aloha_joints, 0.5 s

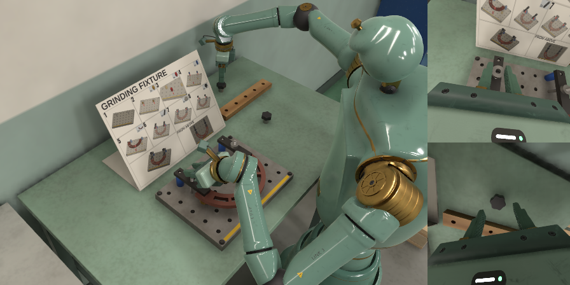R joints 109 56 -119 67 130 -90 -151, 545 -482 80, -1 -1 -100, 8 -100 1, 58. L joints 45 32 -43 125 55 -90 -123, 531 87 133, 69 -39 -61, -49 -87 -1, 25. Torso joints 306. Base. Camera 351 804 960, 12 -71 -70, -98 -20 3
[0.786, 0.551, -0.751, 2.175, 0.952, -1.576, -2.149, 0.22, 1.909, 0.985, -2.071, 1.169, 2.264, -1.565, -2.631, 0.53, 0.306, 0.000, 0.000, 0.000]

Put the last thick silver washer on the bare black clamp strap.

[0.779, 0.546, -0.761, 2.164, 0.945, -1.567, -2.150, 0.00, 1.909, 0.985, -2.071, 1.170, 2.264, -1.565, -2.631, 0.53, 0.306, 0.000, 0.000, 0.000]
